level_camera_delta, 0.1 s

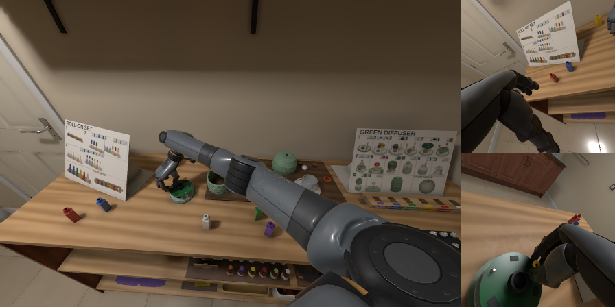R -267 551 461, -1 100 0, -79 -1 -62, 12, tips 17 31 124, 25 60 125, 6 58 125, -13 40 66. L -547 321 72, -1 100 -1, 43 -1 -90, 96, tips 17 13 122, 29 -106 123, 6 -107 125, -18 -107 121. Base. Head -25 38. Camera 612, 0 62 79, 100 0 0

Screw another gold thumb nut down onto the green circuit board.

R500500500500503500488t501508498i500496499m500499499r500500497 L501500500 B500500500 E501500
